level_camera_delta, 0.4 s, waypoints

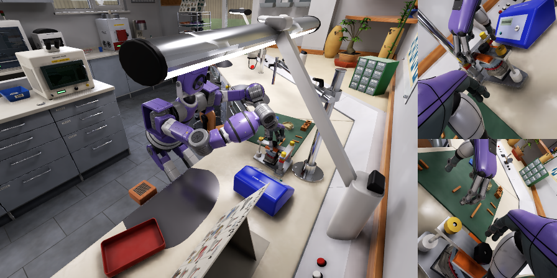R 317 567 820, 20 97 -16, 62 0 79, 83, tips 15 -3 124, 24 96 126, 6 96 125, -10 40 66. L 288 597 993, 0 100 1, -47 -1 88, 82, tips 15 2 124, 24 -95 126, 6 -95 125, -10 -40 67. Base. Camera 690, -1 54 84, 100 2 0

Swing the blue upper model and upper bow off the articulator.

R500534499500499500499t500500500i500500500m500500500r501500500 L500500500500500500499t500499500i500500500m500500500r500500500 B500500500
